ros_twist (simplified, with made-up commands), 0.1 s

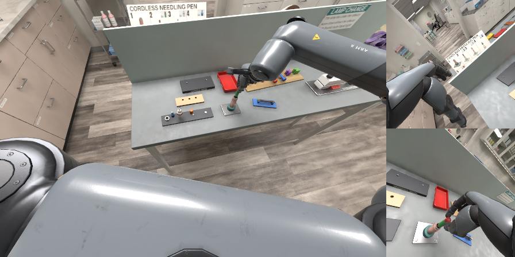R 551 -114 156, 4 -1 -100, 100 -3 4, 2, tips 17 34 123, 25 59 125, 6 45 67, -13 41 60. L 500 362 452, 0 0 -100, -97 -26 0, 96, tips 17 13 122, 29 -106 123, 6 -107 125, -18 -107 121. Base. Head 10 62. Camera 114 11 550, 47 8 -88, 17 -98 0

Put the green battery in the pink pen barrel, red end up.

right_twist: {linear: {x: -0.003, y: -0.004, z: -0.026}, angular: {x: 0.01, y: -0.06, z: 0.00}}
right_gripper: {position: 0.000}
right_thumb: {thumb_x: 0.000, thumb_y: 0.000, thumb_z: 0.000}
right_index: {index_x: 0.000, index_y: 0.000, index_z: 0.000}
right_middle: {middle_x: 0.000, middle_y: 0.000, middle_z: 0.000}
right_ring: {ring_x: 0.000, ring_y: 0.000, ring_z: 0.000}
left_twist: {linear: {x: 0.000, y: 0.000, z: 0.000}, angular: {x: 0.00, y: 0.00, z: 0.00}}
left_gripper: {position: 0.096}
left_thumb: {thumb_x: 0.000, thumb_y: 0.000, thumb_z: 0.000}
left_index: {index_x: 0.000, index_y: 0.000, index_z: 0.000}
left_middle: {middle_x: 0.000, middle_y: 0.000, middle_z: 0.000}
left_ring: {ring_x: 0.000, ring_y: 0.000, ring_z: 0.000}
cmd_vel: {linear: {x: 0.000, y: 0.000}, angular: {z: 0.00}}
head: {pan: 0.00, tilt: 0.00}
